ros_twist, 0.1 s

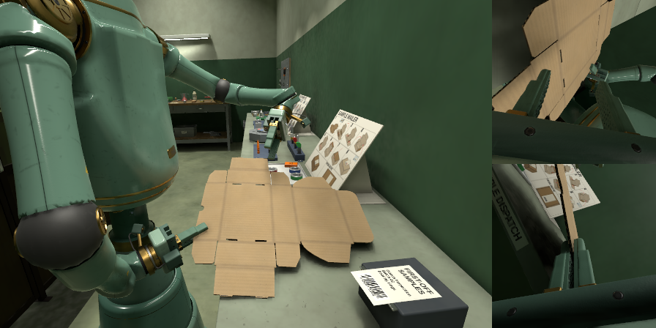R 224 -83 58, 81 56 19, 1 -32 95, 3. L 409 134 200, -32 -66 -68, -20 -66 73, 56. Base. Camera 357 -667 419, -3 95 -31, 100 2 -3

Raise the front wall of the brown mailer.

right_twist: {linear: {x: -0.026, y: 0.007, z: 0.038}, angular: {x: 0.24, y: 0.02, z: 0.02}}
right_gripper: {position: 0.000}
left_twist: {linear: {x: 0.115, y: 0.028, z: -0.018}, angular: {x: -0.44, y: 0.36, z: 0.08}}
left_gripper: {position: 0.056}
cmd_vel: {linear: {x: 0.000, y: 0.000}, angular: {z: 0.00}}
